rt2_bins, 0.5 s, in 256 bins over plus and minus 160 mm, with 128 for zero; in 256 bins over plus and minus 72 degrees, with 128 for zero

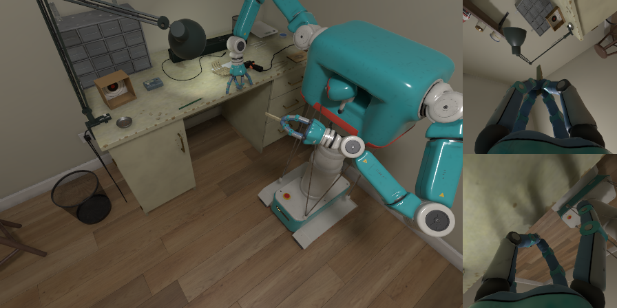R 227 -496 778, 2 20 -98, 3 98 20, 0, tips 0 -8 120, 75 0 122, 0 2 120, -75 0 122. L 401 -14 994, 48 -87 7, -4 -10 -99, 3, tips 0 8 123, 5 0 122, 0 -9 123, -5 0 123. Camera 881 372 1540, -37 -52 -77, -82 57 1

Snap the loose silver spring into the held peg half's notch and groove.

0 119 129 127 131 158 145 255 128 128 128 128 128 128 128 128 128 128 128 128 128 128 128 128 128 128 255 128 128 128 128 128 129 128 128 128 128 128 128
